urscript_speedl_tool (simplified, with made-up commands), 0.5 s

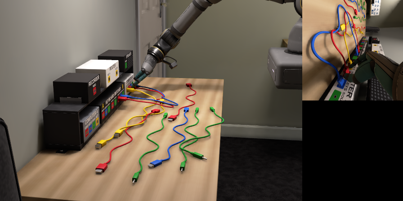R -63 355 1460, -65 76 9, -17 -2 -99, 12, tips 14 23 104, 14 58 105, 6 37 54. Base. Camera 1165, 0 28 96, 100 1 0

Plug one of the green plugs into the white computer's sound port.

speedl(in_tool([-0.006, 0.001, -0.081, 0.00, 0.00, 0.00]), a=5)
rq_move(223)
set_thumb([0.001, -0.002, 0.001])
set_index([-0.001, 0.001, 0.001])
set_middle([0.000, 0.000, -0.004])
set_base([0.000, 0.000, 0.000])
